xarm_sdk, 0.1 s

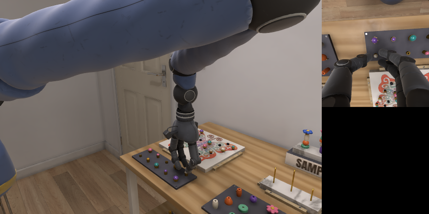R 509 -539 53, 0 1 -100, 53 85 1, 16, tips 0 -20 176, 15 18 178, -15 18 178. Camera -161 -796 512, 84 43 -32, 44 -89 -4
arm.set_servo_cartesian([509.4, -539.1, 52.8, 179.7, -0.2, 147.8])
arm.set_gripper_position(90)
arm.move_thumb(0.0, -20.3, 176.3)
arm.move_index(15.2, 18.2, 178.0)
arm.move_middle(-15.2, 18.3, 177.6)

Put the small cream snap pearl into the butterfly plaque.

arm.set_servo_cartesian([509.0, -539.3, 50.0, 179.7, -0.4, 147.8])
arm.move_thumb(0.0, -19.6, 175.9)
arm.move_index(15.2, 17.8, 177.4)
arm.move_middle(-15.2, 18.5, 177.6)
